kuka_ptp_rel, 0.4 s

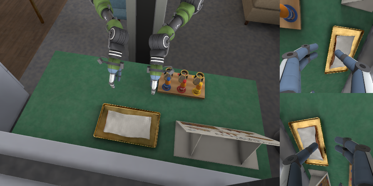R joints -32 -14 109 -36 -52 -133, 446 -71 168, 24 -1 -97, -97 5 -24, 39, tips 0 -29 146, 12 28 147, -12 28 147. L joints -22 -19 112 -29 -46 -143, 444 129 167, 25 1 -97, 97 6 25, 40, tips 0 29 145, 12 -28 146, -12 -28 147. Torso joints 828. Base. Camera 952 134 979, -50 -7 -86, -18 98 2

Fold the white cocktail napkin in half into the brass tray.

R: PTP_REL {A1 -0.83, A2 -0.81, A3 1.53, A4 0.04, A5 -1.55, A6 -0.07}
R: GRIP(39.6)
L: PTP_REL {A1 -0.55, A2 -0.75, A3 1.61, A4 0.45, A5 -1.64, A6 -0.30}
L: GRIP(39.9)
